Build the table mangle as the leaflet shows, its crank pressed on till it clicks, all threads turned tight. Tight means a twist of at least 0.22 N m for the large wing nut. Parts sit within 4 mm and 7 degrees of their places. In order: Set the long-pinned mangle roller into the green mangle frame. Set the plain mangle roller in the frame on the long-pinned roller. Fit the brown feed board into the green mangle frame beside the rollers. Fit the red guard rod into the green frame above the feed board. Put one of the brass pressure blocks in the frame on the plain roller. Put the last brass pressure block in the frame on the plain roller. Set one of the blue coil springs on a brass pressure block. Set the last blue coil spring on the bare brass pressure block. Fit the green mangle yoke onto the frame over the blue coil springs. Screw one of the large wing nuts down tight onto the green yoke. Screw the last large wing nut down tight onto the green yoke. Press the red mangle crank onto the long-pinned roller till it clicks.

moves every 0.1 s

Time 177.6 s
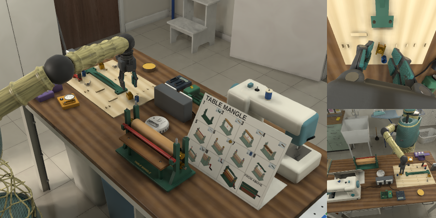C534 R451776709499600500592500539050e395696606

hold
hold
hold
hold
R500506500
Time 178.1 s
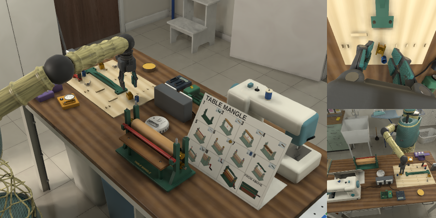C534 R451776709500600501592500539050e395696605

R500514500
R500521500
R500524500e506512501
R500521500e505511501
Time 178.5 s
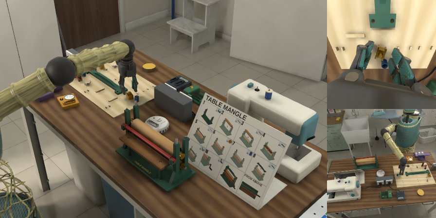C534 R451783709500600500592500539050e396699606

R500515500e503507501
R499508500e502504501
hold
R500500500
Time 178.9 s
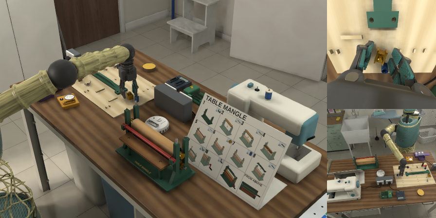C534 R451789709500600501592500539050e397701606

R500499500500500500460
R500499500500500500460
R500500500500500500460
R500500500500500500468
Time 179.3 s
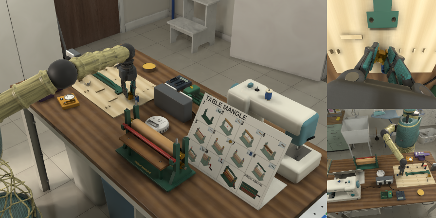C534 R451789709500600501592500539027e397701606

hold
hold
R500493500
R500485500
R499476500
